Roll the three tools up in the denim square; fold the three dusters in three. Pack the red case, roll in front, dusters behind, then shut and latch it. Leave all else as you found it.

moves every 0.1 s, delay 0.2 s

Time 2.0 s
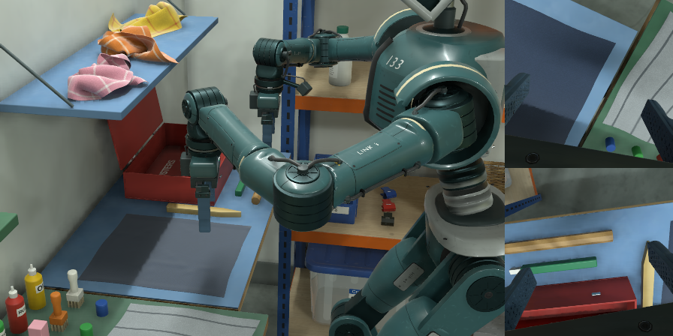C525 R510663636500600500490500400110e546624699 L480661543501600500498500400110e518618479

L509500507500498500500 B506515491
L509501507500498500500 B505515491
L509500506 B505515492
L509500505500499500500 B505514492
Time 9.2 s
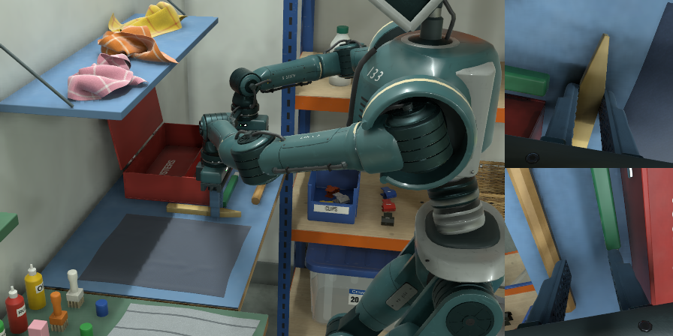C525 R496688659500600500402500518038e564628690 L480700615500600500482500402021e503632545

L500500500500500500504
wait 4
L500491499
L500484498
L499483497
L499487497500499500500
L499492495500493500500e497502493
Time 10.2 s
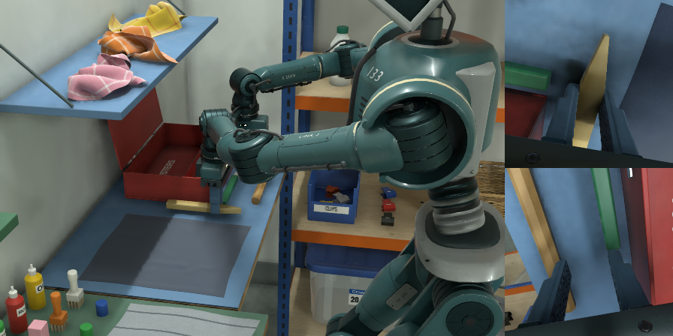C525 R496688659500600500402500518038e564628690 L480695614500600500482500402021e501629543

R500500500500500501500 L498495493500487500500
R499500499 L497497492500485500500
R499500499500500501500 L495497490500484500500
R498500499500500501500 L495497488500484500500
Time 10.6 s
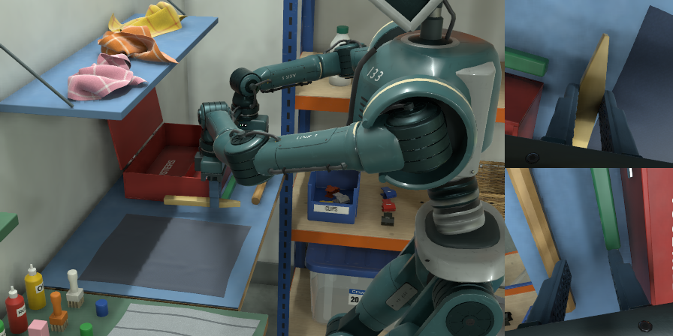C525 R496688659499600500402499518038e564628690 L480692612500600500495500400021e500630539

R498499498500500501497 L495498487500484500500
R498499498500500501500 L494499486500484500500
R498499498 L493499485500484500500
R498500498501500501500 L493498485500485500500
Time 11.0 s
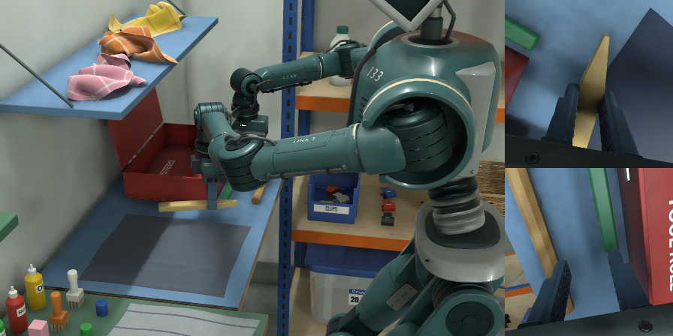C525 R495687659498600500402498518035e564628690 L478691607500600500516500401021e498630535

R498500498501500502500 L493499485500485500500
R498500498 L493500486500484500500
R498499498500500501500 L494500487500484500500
R497500497 L494500488500483500500
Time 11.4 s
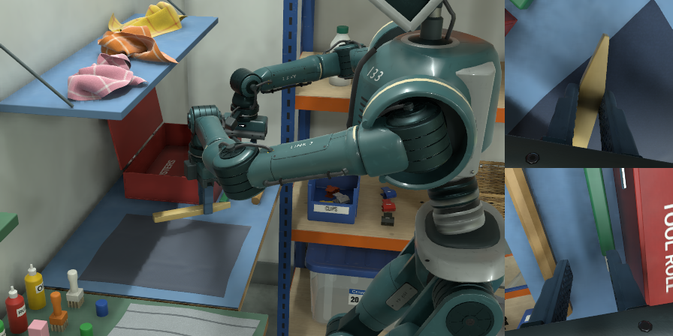C525 R494687658496600501402496518035e564628690 L475690601500600500540500408021e496631529

R497500496500500501497 L494500488500483500500
R497501496500500501497 L494501488501483500500
R496501495500500501500 L495502488501482500500
R496502494500500501500 L495503488500482500500
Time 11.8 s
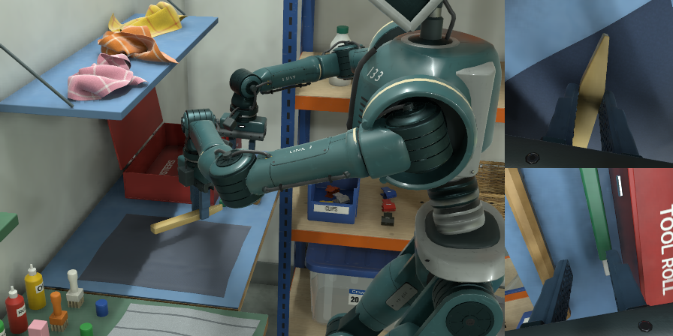C525 R493687656495600501402494518033e563629689 L472690595500600500562500422021e495632524

R496502494500500502500 L494503488500482500500
R496503494 L494504488500482500500
R495503493501500501500 L494504488500482500500
R494503492 L494505488500482500500
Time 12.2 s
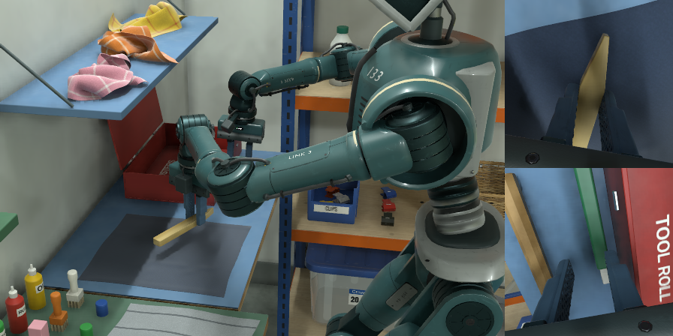C525 R491688654492600501402492518032e562630688 L470691590500600500581500441021e494634519

R494503492500500501500 L494506488500482500500
R495503492 L495506489500482500500e502508492
R495503492500500501500 L495505489500483500500e503508492
L496503493500490500500
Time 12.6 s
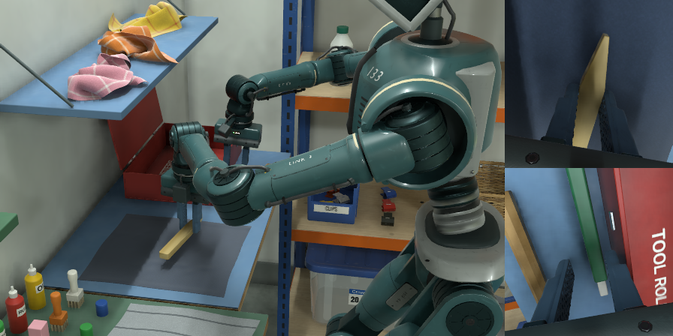C525 R489689650491600502402491518032e558632686 L467694584500600500595500470021e494637514

R498500498500500501500
hold
L500500500
R499501499
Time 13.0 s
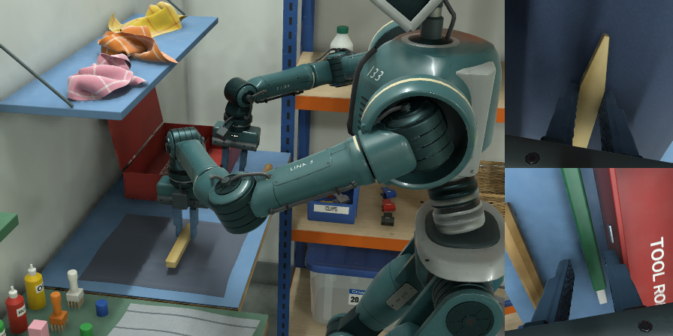C525 R488690649491600502402490518031e557632686 L465695581500600500598500482021e495638512

R499507499 L500503500
R499513499 L500506500
R500519500 L499507500
R500524500 L499507501
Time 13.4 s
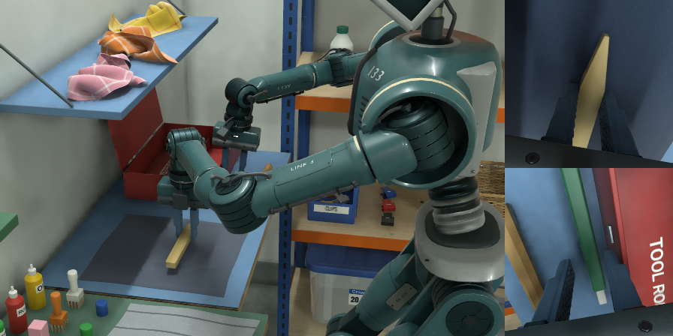C525 R488690649489599502402489518031e558632686 L466696581500600500598500482021e495638512

R501528500 L499506501
R501531500 L498506501
R501532500 L497505501
R496502502500500499500 L498501502
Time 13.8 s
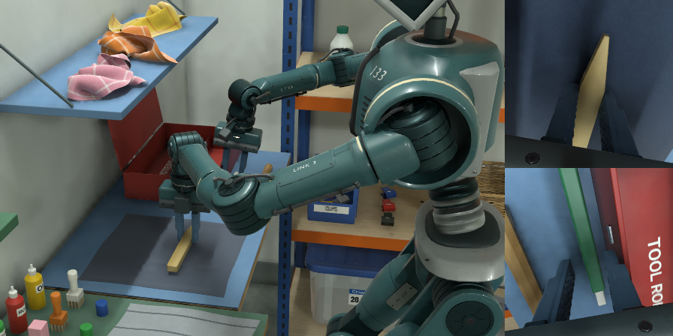C525 R488691649486599503403485518030e559633686 L466698581499600500598501482021e496639513

hold
hold
hold
hold
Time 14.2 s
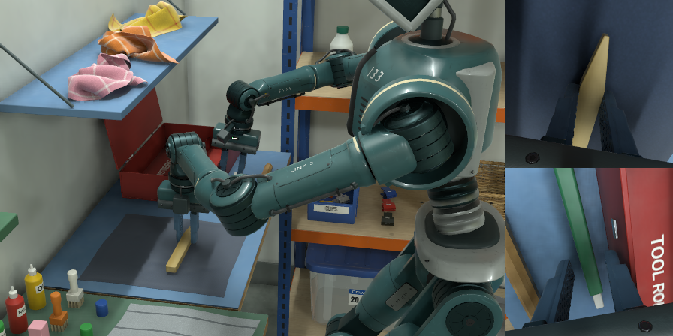C525 R487691649486599503403486518032e558633686 L466698581500600500598500482021e495639513

R503498500 L500502500
R504497500499500501500 L499503501
R503499500 L499503501
R503500500 L499502500500500500507
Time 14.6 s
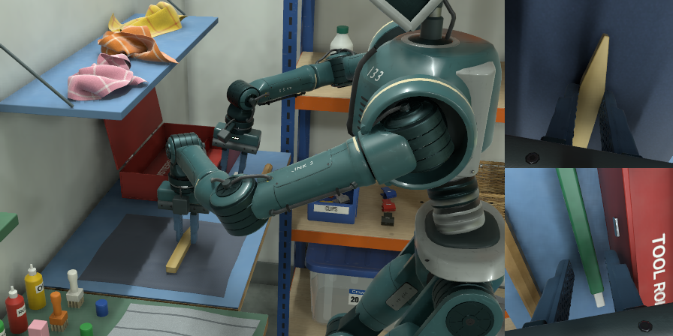C525 R488691649486599503403486518032e559633686 L466699581500600500598500482021e496639513

R502502499 L500501500
R500504500 L500500500500500500515
R500507500
R500508500 L500500500
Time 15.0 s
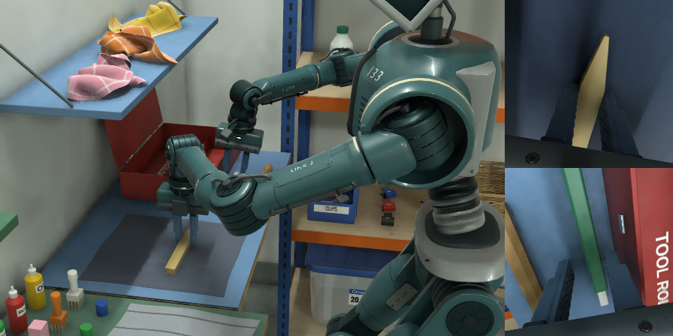C525 R489691649486599502403485518032e560632687 L465699582500600500598500482025e496639513

R500505500
hold
hold
R500503500 L500495500
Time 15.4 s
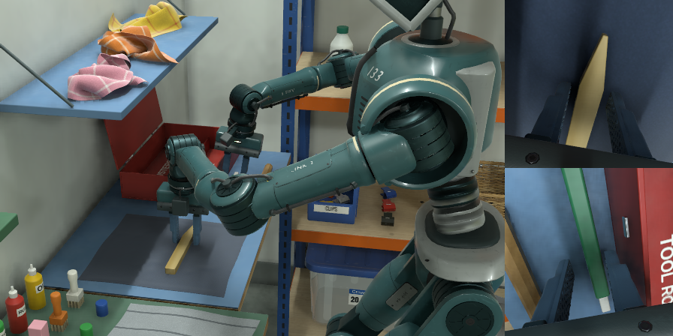C525 R488694649486599502403485518032e560633687 L465699582500600500598500482036e496639513

R500506500 L500489499
R500508500 L500486499
R499507500 L500487499
R499507500 L499487499
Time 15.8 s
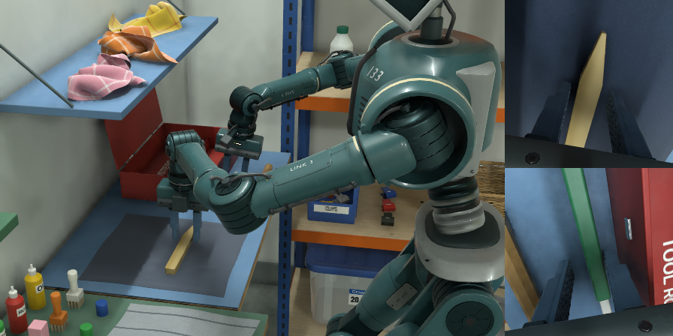C525 R488696649486599502403485518032e560634686 L465696581500600500598500482036e495638513

R500507500 L499488499
L500492500
R500501500
hold
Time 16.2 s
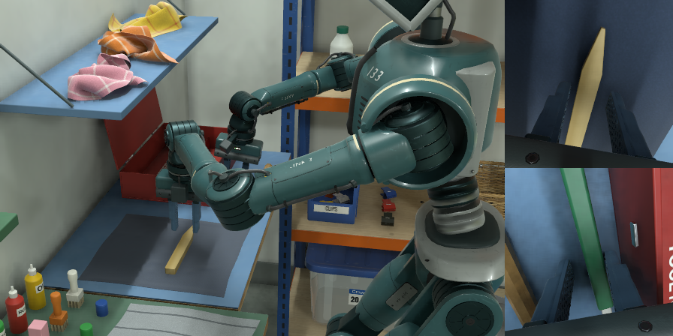C525 R488699649486599502403486518032e560635686 L465691581500600500598500482036e494636512

hold
R500500500500500500493 L504495484
L508490469
R501500499500500500493 L509488463
L510489463
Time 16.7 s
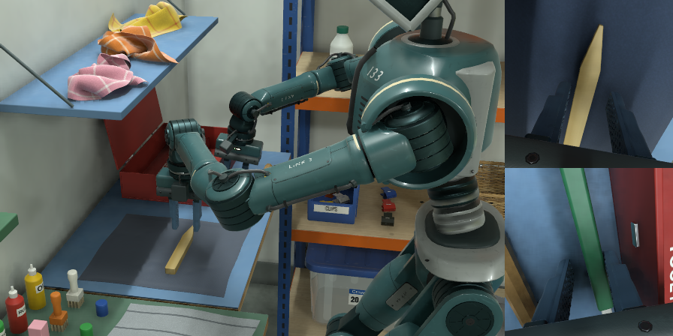C525 R488699649486599502403485518027e560635686 L466689579500600500598500481036e494636509

R501500500500500500493 L510491464
L510493464
L510495463
R500500500500500500494 L510497463
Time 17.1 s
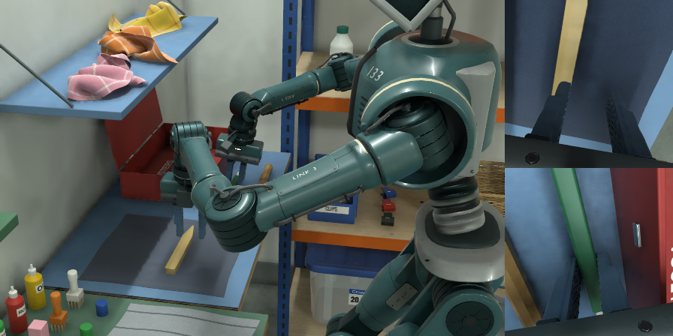C525 R489699649486599502403485518016e560635686 L471684560499600500598501481036e496635487

R500500500 L510499464
R500500500500500500494 L511500464500500499503
L511500464
L511500463
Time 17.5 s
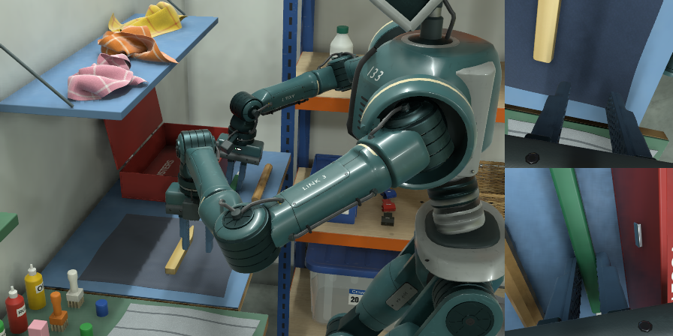C525 R489699649486599502403485518016e560635686 L475683544499600500598501482037e501633471

L512501463
L511500466
L507500479
hold
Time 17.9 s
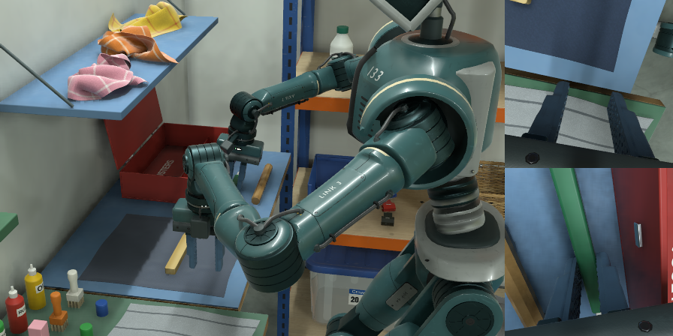C525 R489699649486599502403486518016e560635686 L480683530500600500598500481039e508631460

hold
hold
R503491499
R506483498
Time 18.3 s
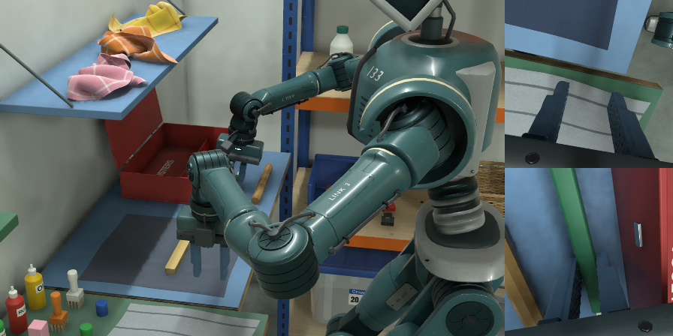C525 R489699649486599502403486518016e560635686 L482683525500600500598500481039e511630456

R505482497
R503486494
R501489490500500498500
R498491486
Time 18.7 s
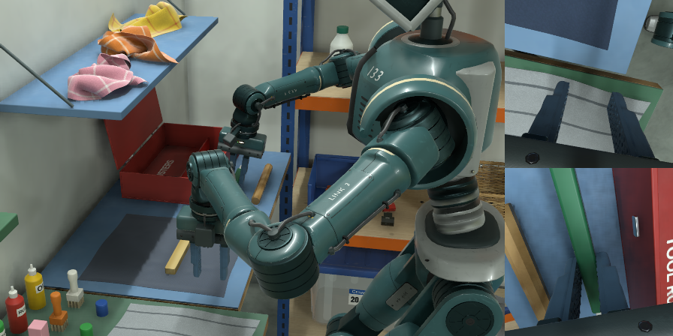C525 R490693648485599502403485518016e561633687 L482683525500600500598500481039e511630456

R496492480500499498500
R495493475499500497500
R493493469499500497500
R492494465500500498500
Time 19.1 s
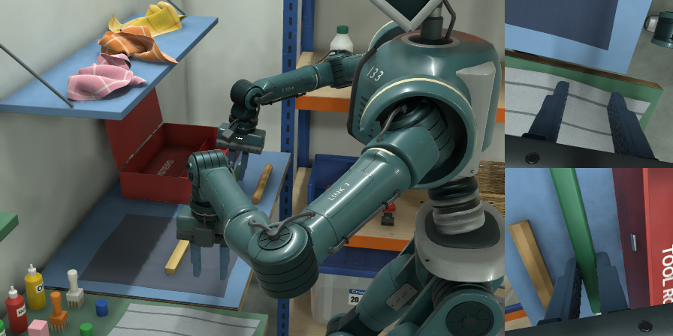C525 R490689642488599502402488518016e557633685 L482683525500600500598500482039e511630456

R491495463500500498500
R491497463499500498500
R491497463499500498500
R491498464500500498500
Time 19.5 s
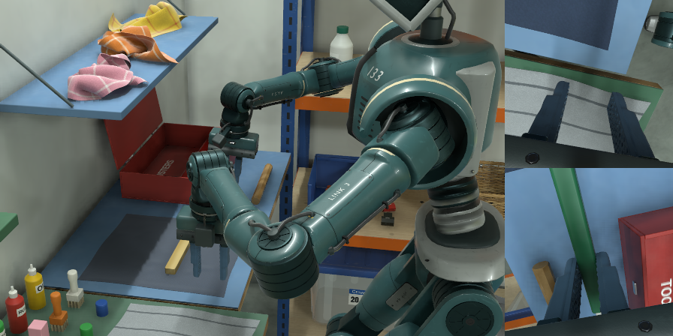C525 R487686627492600501402492518016e545637677 L482683525500600500598500482039e511630456

R490499466
R489501467499500499500
R488502468499500499500
R486502468500500499500
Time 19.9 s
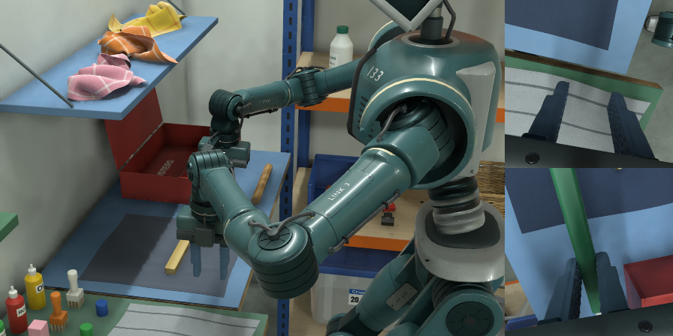C525 R482685611495600501402495518016e534639666 L482683525500600500598500481039e511630456

R484503467500500499500
R483505467499500499500
R481506466499500499500
R481506467
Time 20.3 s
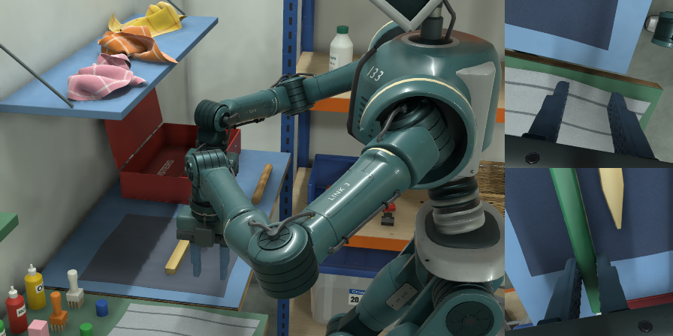C525 R475687595497600500402497518016e523640650 L482683525500600500598500481039e511630456

R480507466500500499500
R480507468
R488504480
hold
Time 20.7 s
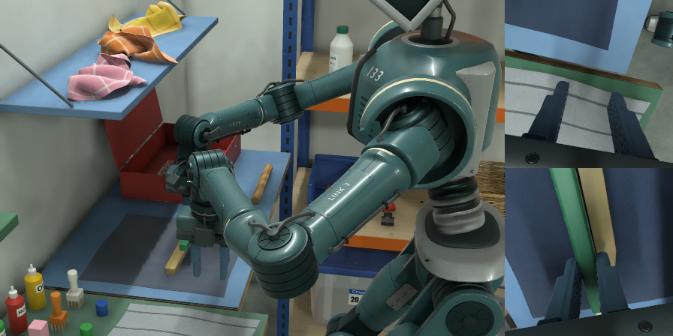C525 R468690582499600500402500519016e518639637 L482683525500600500598500481039e511630456

hold
hold
R497503501
R495504502
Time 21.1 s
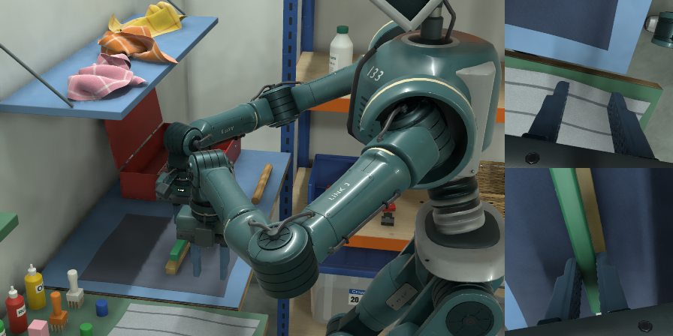C525 R465691577499600500402499519016e516638632 L482683525500600500598500481039e511630456

R495504502
R496504501
R498505500
R500506500
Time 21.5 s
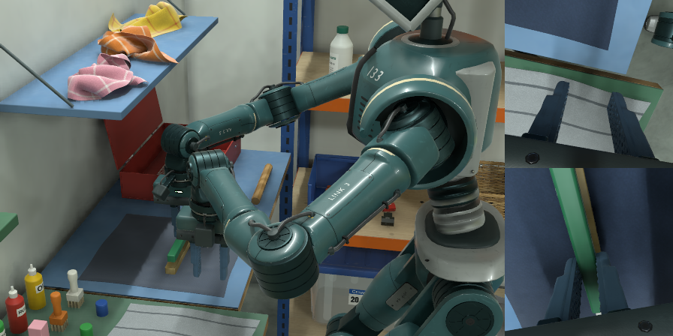C525 R463692577499600500402499519016e516638631 L482683525500600500598500481039e511630456

R500505500
R500503500500500500509
R500502500
R500501500500500500514
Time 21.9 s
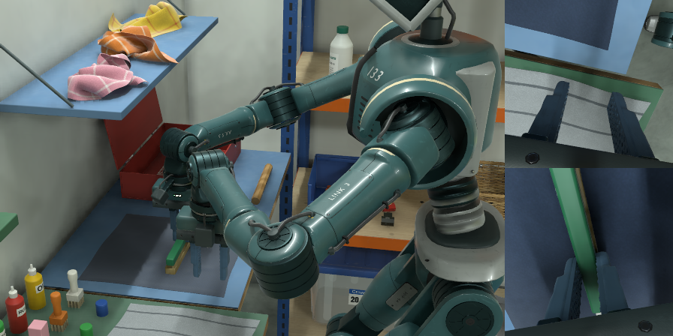C525 R463694577499600500402499519016e516639630 L482683525500600500598500482039e511630456

hold
hold
hold
hold
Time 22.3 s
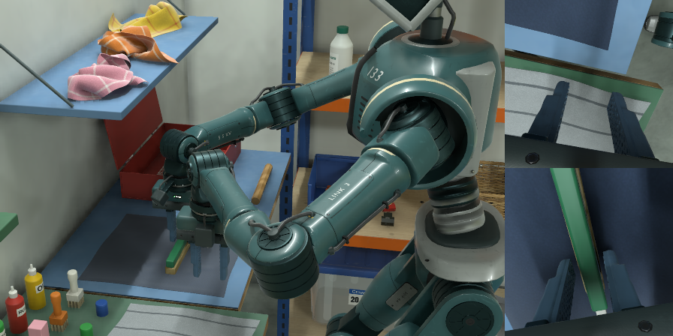C525 R463695577499600500402499518030e516639630 L482683525500600500598500482039e511630456

hold
R501490501
R501481502
R501481503
R501486504500500499503
R504490508
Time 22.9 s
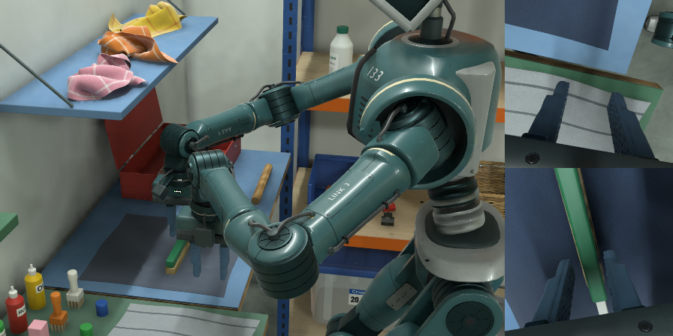C525 R463691578499600500402499519030e516638631 L482683525500600500598500481039e511630456

R507494511e505503513
R511496517e508505519
R515497522500500500504e511506525
R520497527
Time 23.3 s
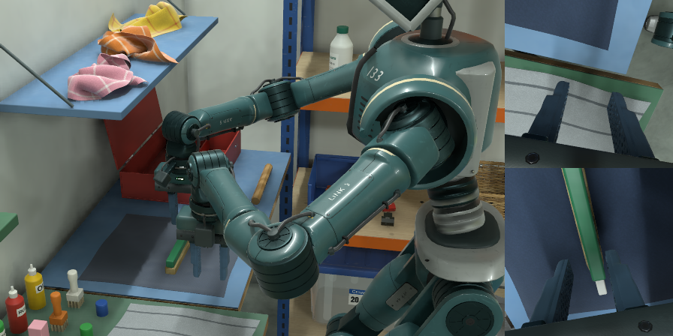C525 R465686581500600500402500518033e516637635 L482683525500600500598500481039e511630456

R523498531
R524498534
R525498536500500500505
R526499536
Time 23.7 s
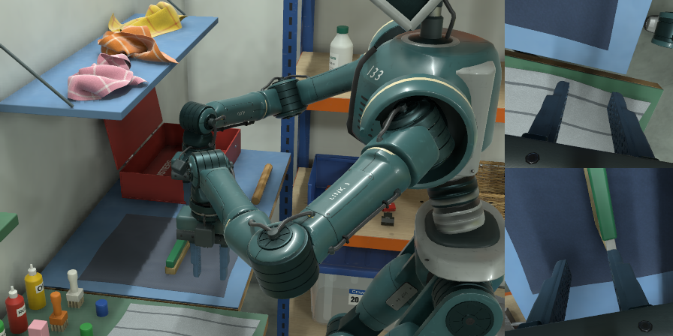C525 R473685592499600500402499518037e522639649 L482683525500600500598500481039e511630456

R525499537500500499500
R523499536
R521500534
R519501532
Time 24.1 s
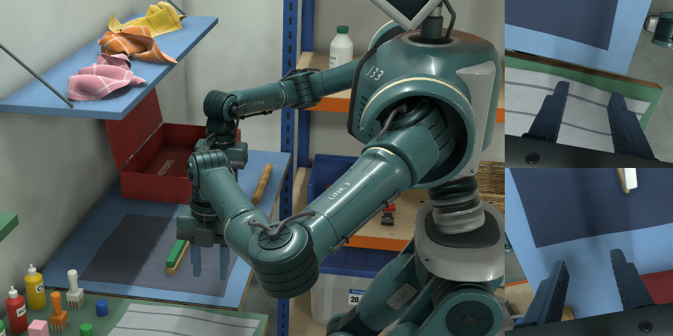C525 R485684611499600500402499519042e536639668 L482683525500600500598500481039e511630456

R518502531500500499503
R517502530
R516504531
R516505532
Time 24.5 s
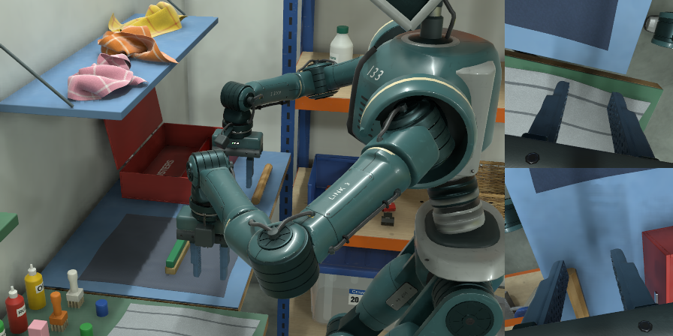C525 R493684623500600500402500518045e545637677 L482683525500600500598500482039e511630456

R516506532500500500500
R515507531
R515508532
R515508533
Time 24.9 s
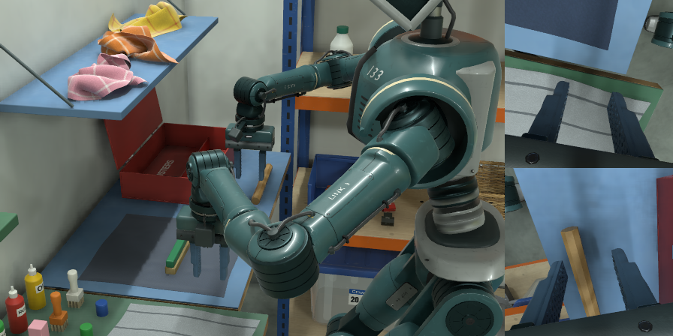C525 R500686637500600500402500518045e557633686 L482683525500600500598500482039e511630456

R514508530
R508505518
R502502506
hold
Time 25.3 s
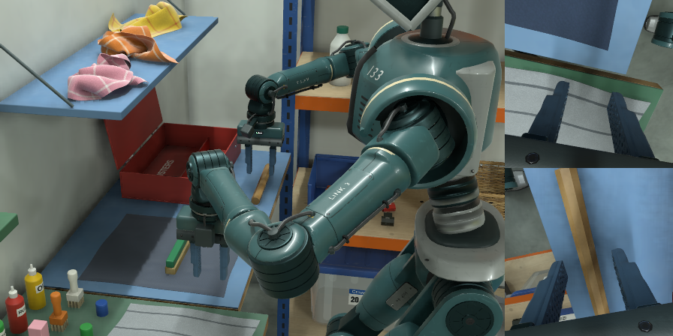C525 R506689651500600500402500518045e569628691 L482683525500600500598500481039e511630456

hold
R500506500
R500512500
R500514500
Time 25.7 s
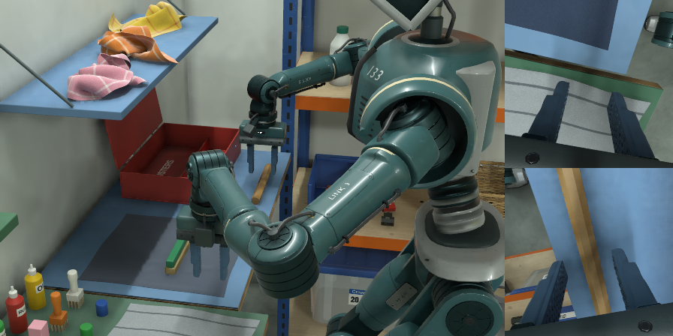C525 R507691653500600500402500518045e570627691 L482683525500600500598500482039e511630456

R500514501
R500514501
R500513500
R499507500
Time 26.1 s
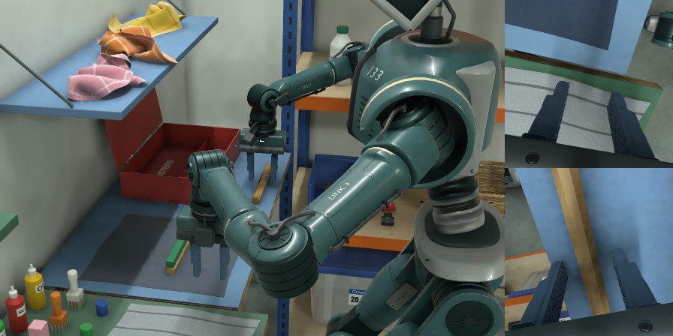C525 R507697653500600500402500518045e570629691 L482683525500600500598500481039e511630456

R500502500
hold
hold
R500500500500500500493
hold
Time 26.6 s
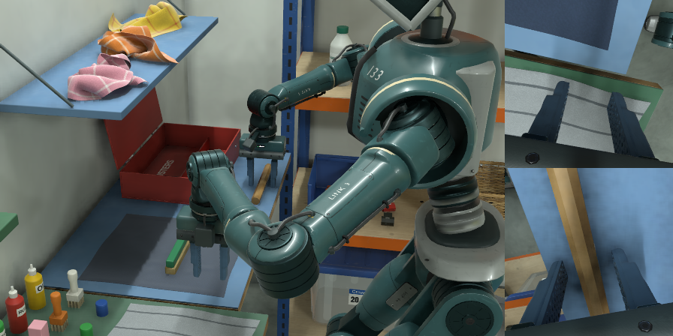C525 R507699653500600500402500518045e570630690 L482683525500600500598500481039e511630456

hold
R500500500500500500493
hold
R500500500500500500493
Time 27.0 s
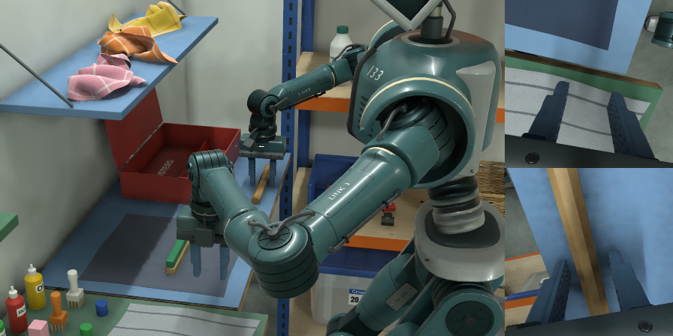C525 R507699653500600500402500518034e570630690 L482683525500600500598500481039e511630456

hold
R500500500500500500493
hold
R500500500500500500493
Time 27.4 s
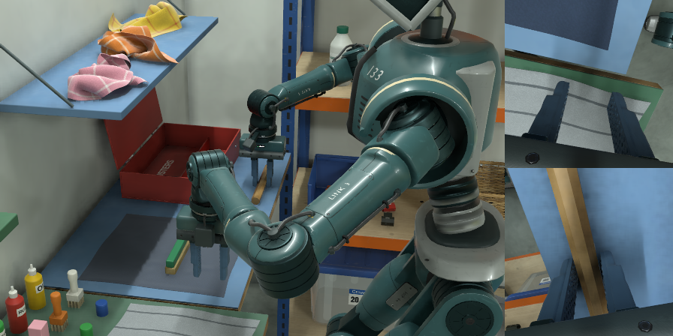C525 R507699653500600500402500518021e570630690 L482683525500600500598500481039e511630456

hold
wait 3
R499490498
R497481496
R496481494
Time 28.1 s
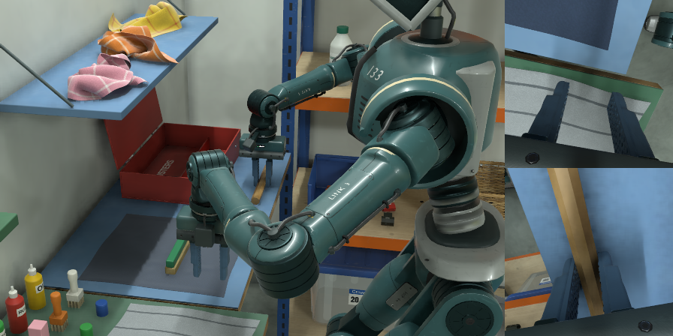C525 R507699653500600500402500518020e570630690 L482683525500600500598500481039e511630456

R496485491
R494490487
R491494483
R489496477
